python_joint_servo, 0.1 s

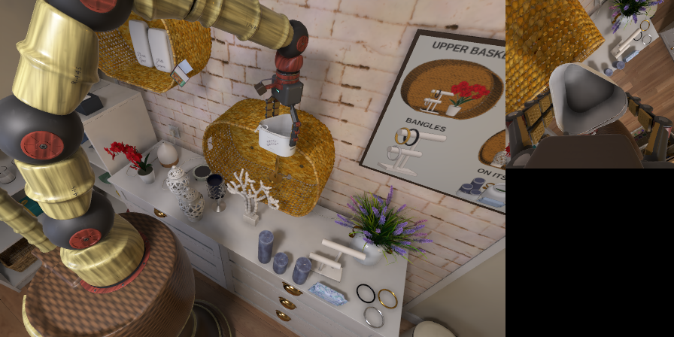R joints 26 10 19 85 0 65 13, 555 -259 649, 0 -1 -100, -62 -78 1, 124. Torso joints 537. Base. Camera -52 -469 1113, 63 33 -70, 46 -89 0
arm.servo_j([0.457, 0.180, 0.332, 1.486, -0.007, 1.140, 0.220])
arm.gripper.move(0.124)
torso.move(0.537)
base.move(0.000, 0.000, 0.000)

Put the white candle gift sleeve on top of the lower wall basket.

arm.servo_j([0.370, 0.201, 0.310, 1.444, 0.001, 1.180, 0.277])
arm.gripper.move(0.122)
